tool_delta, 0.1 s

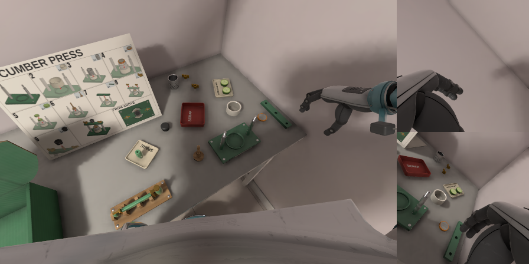R 330 385 278, 0 100 0, -41 0 91, 73, tips 15 3 124, 21 91 125, 4 90 125. L -124 -41 443, 5 90 43, -12 43 -89, 96, tips 15 12 123, 21 -106 124, 4 -106 125. Base. Camera 560, 0 85 52, 100 0 0

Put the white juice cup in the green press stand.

R502500499500500500501t500500500i500500500m500500500 L497501500500500500500 B498515550
